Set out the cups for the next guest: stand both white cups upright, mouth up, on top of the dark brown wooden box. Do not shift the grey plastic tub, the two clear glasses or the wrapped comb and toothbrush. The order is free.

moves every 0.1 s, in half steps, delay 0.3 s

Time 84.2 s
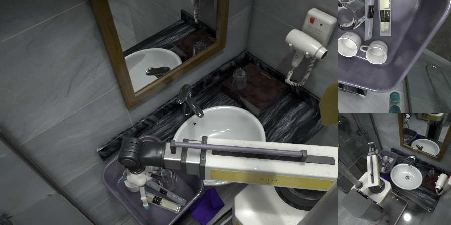C553 R456748356500600500422500438142t500418647i571541647m429541647e481686353

hold
R496500504500496500500t500504500i497498500m503498500
R491500511500492500500t500507500i494496500m506497500
R481500522500484500500t500510500i491495500m509495500
R474500529500476500500t500510500i491495500m509495500
R468500536500470500500t500509500i491495500m509495500
R463500542500468500500t500507500i491495500m509495500
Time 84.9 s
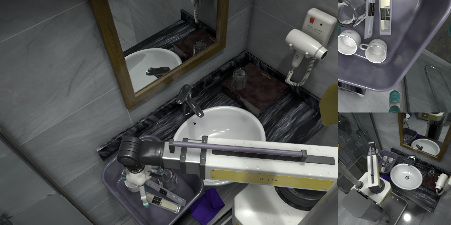C553 R455748357500600500424500435137t500423647i566538647m434538647e480686353

R460500546500466500500t500505500i491495500m509495500
R461500544500464500500t500505500i491495500m509495500
R463500544500464500500t500506500i497498500m503498500
R463500544500464500500t500507500i497498500m503498500
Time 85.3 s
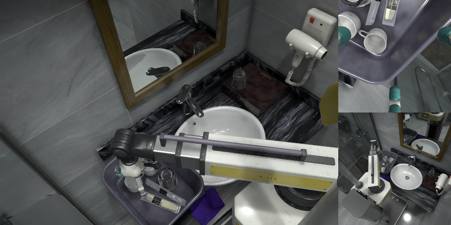C553 R448748365500600500439500421113t500434647i555532647m445532647e474686359

R463500544500466500500i500500499m499500500
R463500542500468502500t500505500i487493499m513493499
R468500536500472502500t500498500i499500500m501500500
R472500531502476500500t500500499i499500500m501499499
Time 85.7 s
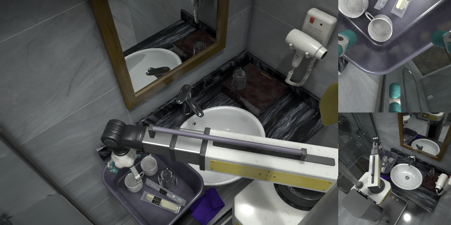C553 R441748374500600500461500408099t500442647i550529647m450529647e466686367

R479500524502482500500t500501500i501500500m500499500
R486500516500486500500t500504500i501501500m499500500
R493500509i501500500
hold
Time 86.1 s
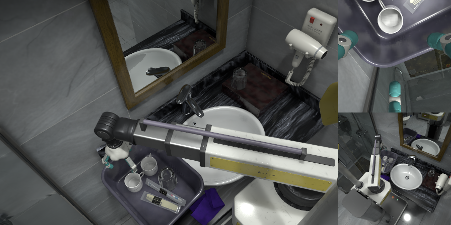C553 R434748381500600500479500402093t500443647i546527647m454527647e459686374

Rm499501500
hold
hold
hold
R500508500e500508498
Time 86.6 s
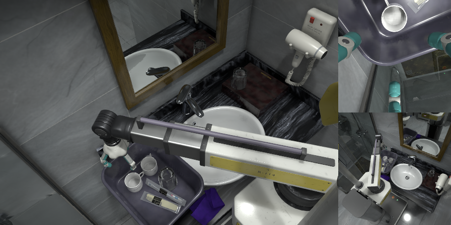C553 R433748382500600500483499401091t500446647i546527647m454527647e457686376

R500520500e500520498
R500534500e500534498
R500546500e500542498
R500556500e500548498
R500562500e500548498
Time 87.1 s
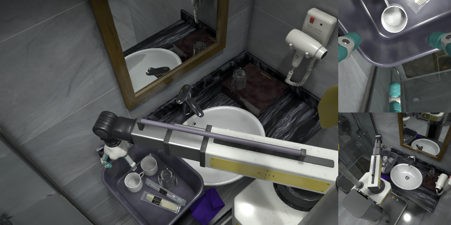C553 R433750382500600500483500401092t500446647i546527647m454527647e457688376

R500562500e500548498
R500560500e500548500
R500562500e500548500
R500560500e500548500
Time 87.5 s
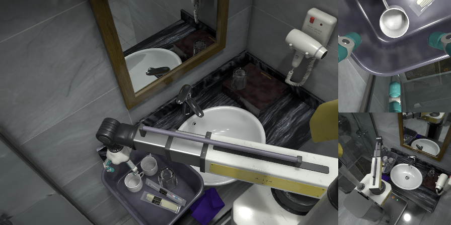C553 R433760382500600500483500401092t500446647i546527647m454527647e457697376

R500562500e500548500
R500562500e500548500
R500560500e500548500
R502560500e502548500
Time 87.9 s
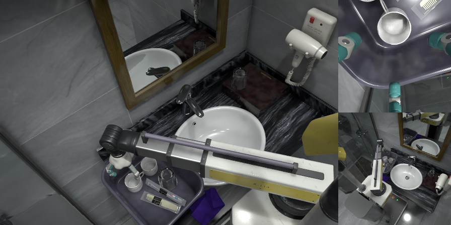C553 R433770382500600500483500401092t500446647i546527647m454527647e457707376

R502560500e502548500
R500556500e500548500
R500548500e500548500
R500536500e500536500
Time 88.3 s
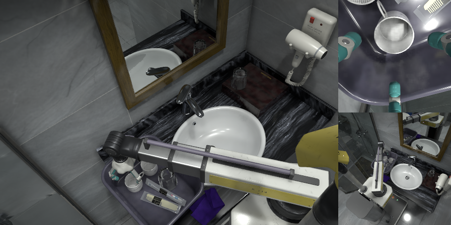C553 R433780382500600500483500401092t500446647i546527647m454527647e457717376

hold
hold
hold
R500504502
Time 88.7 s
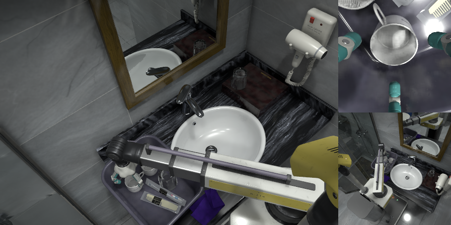C553 R433788382500600500483500401092t500446647i546527647m454527647e457726376

R500516500e500516500
R500534500e500532498
R500548500e500544498
R500552500e500550500
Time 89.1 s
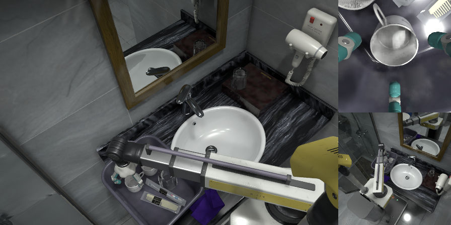C553 R433789382500600500483500401092t500446647i546527647m454527647e457727376

R500544500e500546500
R500530500e500530498
hold
hold
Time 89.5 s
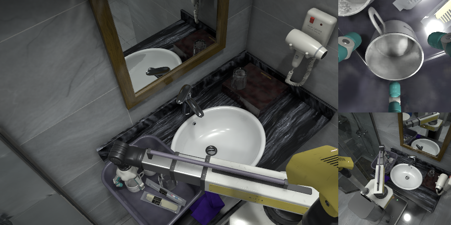C553 R433798382500600500483500401092t500446647i546527647m453527647e457735376

hold
Rt500502500i497499500m503499500
Rt500506500i494497500m506497500
Rt500509500i491495500m508495500
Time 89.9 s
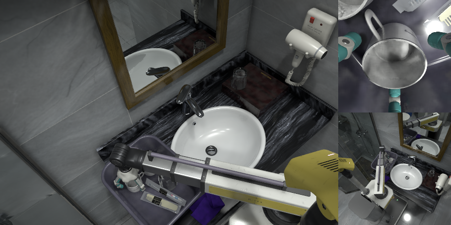C553 R433800382500600500483500401092t500446647i546527647m453527647e457739376

Rt500511500i490494500m510494500
Rt500511500i490494500m510494500
Rt500503499i497498499m504498499
Rt500509498i488493497m511493497
Rt500518495i478487493m521488493
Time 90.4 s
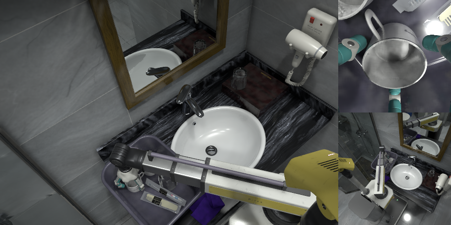C553 R433800382500600500483500401075t500454647i539523647m461523647e457739376

Rt500523493i472483489m527484489
Rm527485490
hold
hold
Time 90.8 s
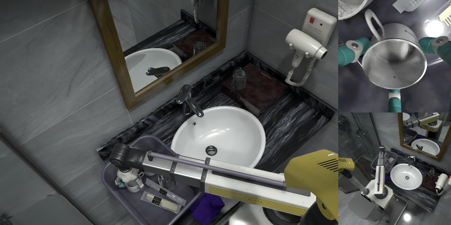C553 R433800382500600500483500401065t500459646i535521646m465520646e457739376

R500496500
R500488500e500488498
R500476500e500476498
R500460500e500464498
R500446500e500454500
R502436500e500450500
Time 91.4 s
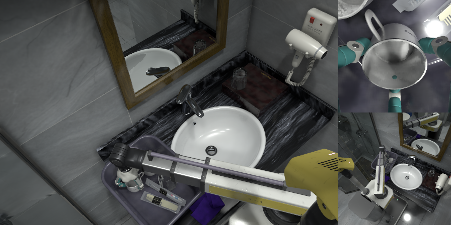C553 R433799382500600500483500401065t500459646i535521646m466520646e457738376

R502436500e502452500
R500436500e500452500
R500438500e500452500
R500436500e500452498
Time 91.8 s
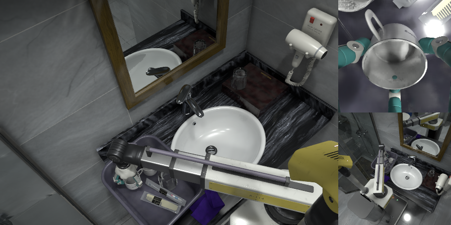C553 R433791382500600500483500401065t500459646i535521646m466520646e457729376

R500436500e500452498
R500436500e500452500
R500438500e500452500
R500438500e500452500
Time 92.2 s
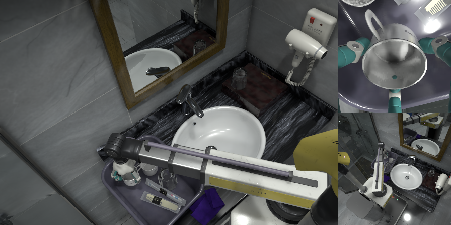C553 R433781382500600500483499401065t500459646i535521646m466520646e457719376

R500440500e500452500
R500446500e500452500
R502458500e502460498
hold
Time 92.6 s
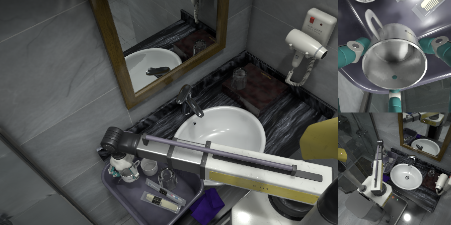C553 R433771382500600500483499401065t500459646i535521646m466520646e457709376

hold
hold
R515500508500504500500
R536498516500512500500
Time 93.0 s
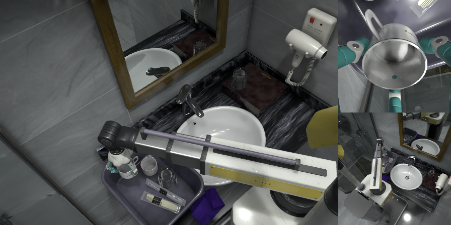C553 R433763382500600500483500401065t500459646i535521646m466520646e457701376

R561498527500522500500i473482489
R579500533500528500500
R594500541502532500500
R601500548502536500500
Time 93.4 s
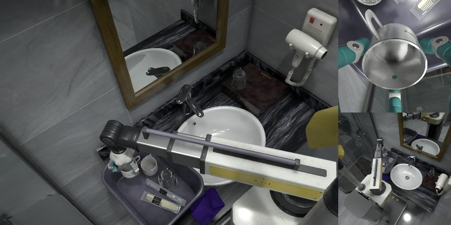C553 R436763384500600500480500402065t500459646i535521646m466520646e460702377

R605498552500538500500
R604500554500538498500
R604500554500538498500
R602500556500538498500
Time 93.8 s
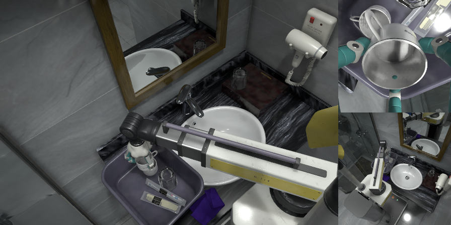C553 R453763392499600500459500409065t500459646i535520646m466520646e477701382

R602500558500538500500
R602500560502536500500
R602500560502536498500
R600500560500538498500
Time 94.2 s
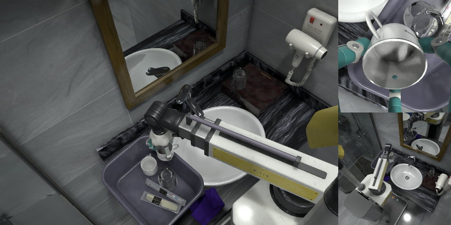C553 R474763403499600500436499423065t500459646i535520646m466520646e496701390

R597500564500538498500
R597500566500538500500
R595500567502538498500
R595500567502538498500
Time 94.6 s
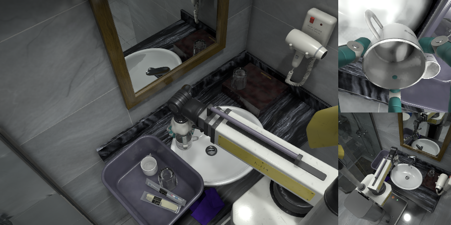C553 R494763415499600500419499442065t500459646i535520646m466520646e514701398

R593500569502538498500
R592500571500538500500
R592500573500538498500
R590500575500536498500
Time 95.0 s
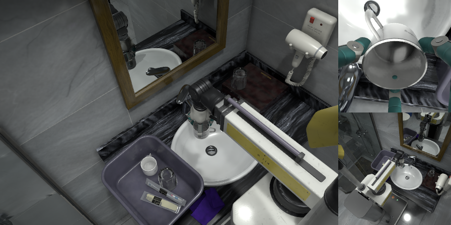C553 R514763428500600500406500465065t500459646i535520646m466520646e529701408

R588500575500536498500
R588500577502538498500
R587500579502538498500
R585500580500538498500
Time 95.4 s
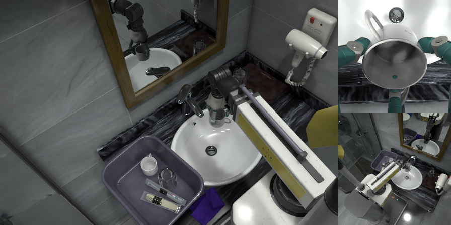C553 R532763443499600500400499491065t500459646i535520646m466520646e544701420

R583500580500538500500
R583500582500538500500
R583500582500538498500
R581500584500538498500
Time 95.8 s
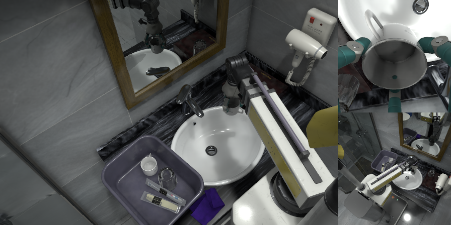C553 R550763458500600500401500517065t500459646i535520646m466520646e557701434

R577500583500536498500
R571500579502534498500
R561500567502528498500
R546500554500522500500
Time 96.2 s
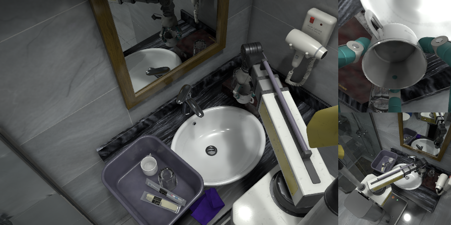C553 R566763475500600500409500542065t500459646i535520646m466520646e570701450

R532500538500516500500m525484491
R523500527500512500500
R511500513
R504500504
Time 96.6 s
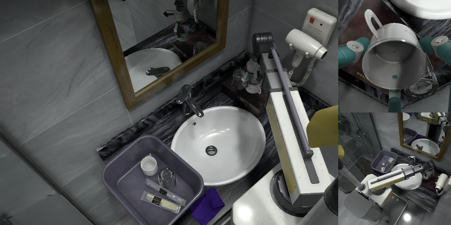C553 R579763489500600500420500559065t500459646i535520646m466520646e580701463

R500500500500500498500
hold
hold
R500504500
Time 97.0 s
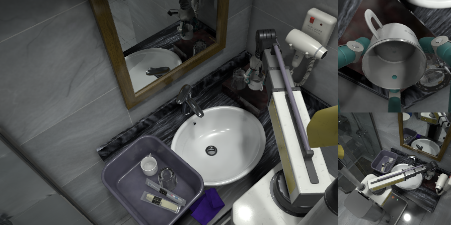C553 R582763492500600500423500564065t500459646i535520646m466520646e582701467

R500516500e500518500
R500534500e500534500
R500552500e500544500
R498560500e500550498
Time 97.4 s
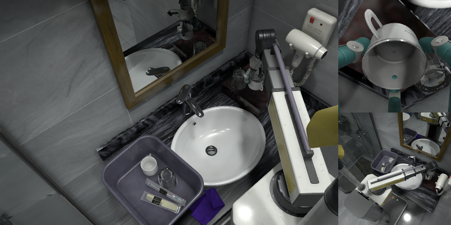C553 R582763492501600500423500564065t500459646i535520646m466520646e582702467

R500560500e500548498
R500558500e502548498
R500556500e502548498
R500544500e500546498
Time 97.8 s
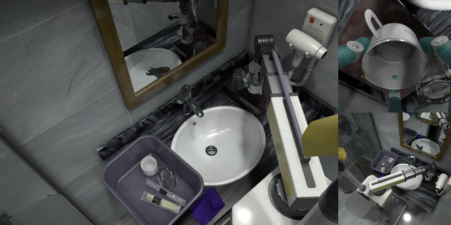C553 R582771492500600500423500564065t500459646i535520646m466520646e582710467

R500526500e500528498
hold
hold
hold
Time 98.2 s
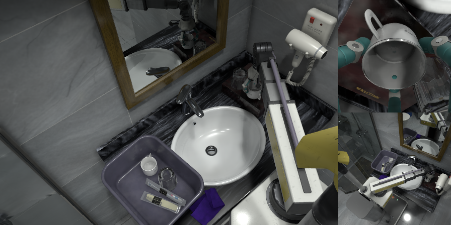C553 R582781492500600500423500564065t500459646i535520646m466520646e582719467

hold
R500502498
R500504498
R500506500
R500508500
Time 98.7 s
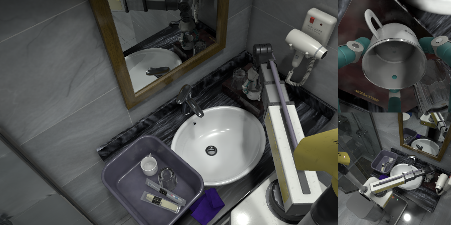C553 R582782492500600500423500564065t500459646i535520646m466520646e582720467

R500508500
R498508500
R500510500
R500498500e500498500
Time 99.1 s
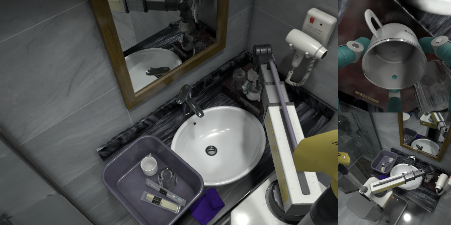C553 R582783492501600500423500564065t500459646i535520646m466520646e582722467

Ri473485490m526485490
hold
hold
hold
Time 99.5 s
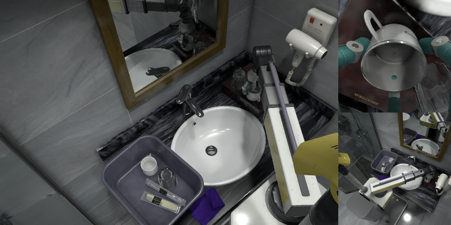C553 R582784492500600501423500564064t500459646i534520645m465519646e582723467

Rt500512498i485491496m515492496
Rt500501500i498499500m502499500
Rt500499500i501500500m499500500
hold
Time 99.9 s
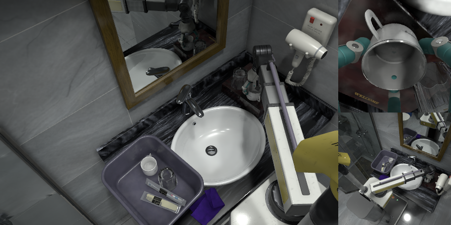C553 R582784492500600500423500564065t500459646i534521646m465519646e582722467

Rt500500499i500500499m500500499
Rt500499500m500501500
Rt500496500i503502500m497502500
Rt500491500i508505500m492506500
Rt500489500i511506501m490506500
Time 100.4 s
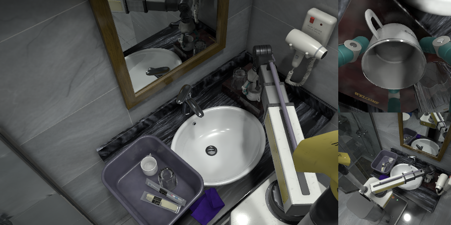C553 R582784492500600500423500564070t500456646i536522646m463520646e582722467

Rt500493501i508504501
hold
Rm499501500
hold
hold
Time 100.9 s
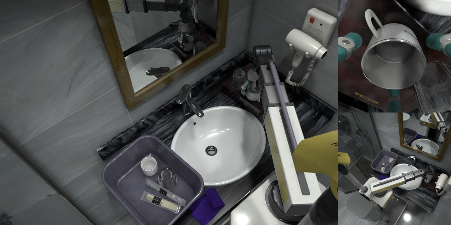C553 R582784492501600500423500564090t500446646i546527646m455526646e582722467

R500496500
R500484500e500484500
R500466500e500468500
R500452500e500456500
R500446500e500450500
R500452500e500452500
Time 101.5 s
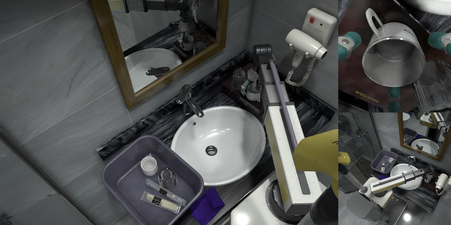C553 R582782492501600500423500564092t500446647i547527647m453527646e582721467

R500464500e500464500
hold
hold
hold
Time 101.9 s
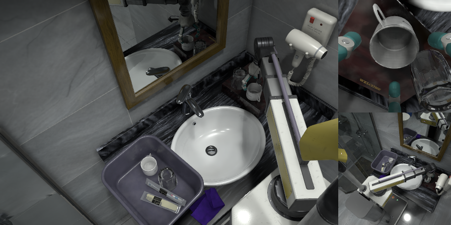C553 R582772492501600500423500564092t500446647i547527647m453527646e582712467

hold
hold
R490500485500498500500
R478500467500496500500
R460500445500494500500
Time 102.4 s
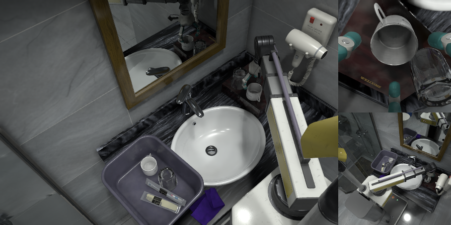C553 R582771492501600500423500564092t500446647i547527647m453527646e582710467

R450500432500492500500
R439500420500490500500
R430500413500488500500
R424500411500488500500
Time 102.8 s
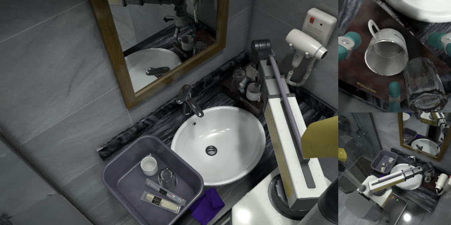C553 R577771485501600500421500561092t500446647i547527647m453527646e579710461

R422500412500488500500
R419500416500488502500
R417500418498488502500
R415500420498488502500
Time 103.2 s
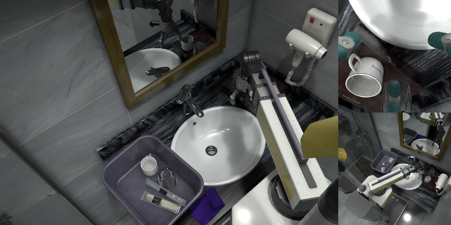C553 R562771468501600501416500555092t500446647i547527647m453527646e568710445

R413500421500488500500
R412500423500488500500
R410500427500488502500
R407500431498488502500
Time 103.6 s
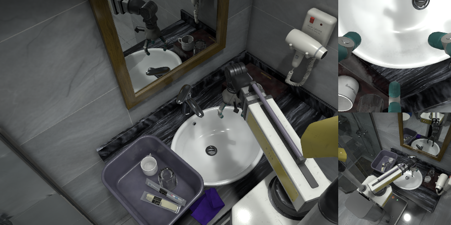C553 R546771451501600500412500548092t500446647i547527647m453527646e555710429

R403500434498488502500
R403500436500488502500
R403500436500488502500
R401500438500488502500
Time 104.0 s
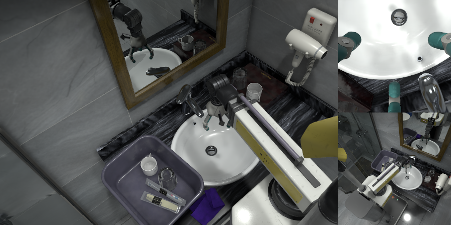C553 R527771436501600501408501540092t500446647i547527647m453527646e541710416

R398500444498488500500
R395500448498488500500
R395500449500488502500
R395500451500488502500
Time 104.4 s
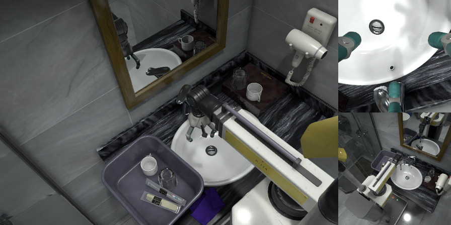C553 R507771424501600501405500533092t500446647i547527647m453527646e526710406

R393500453500490502500
R390500457498490502500
R390500459498488502500
R396500464498488502500
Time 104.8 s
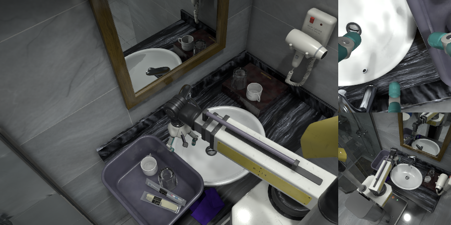C553 R486771414501600501403501524092t500446647i547527647m453527646e508710399

R401500468500488500500
R414500474500490500500
R430500480500492502500
R449500486
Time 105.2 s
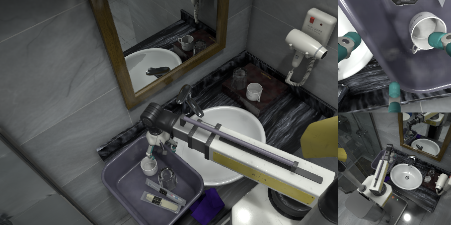C553 R465771406501600501401500517092t500446647i547527647m453527646e489710394

R467500492500498502500
R482500496500498500500
hold
hold
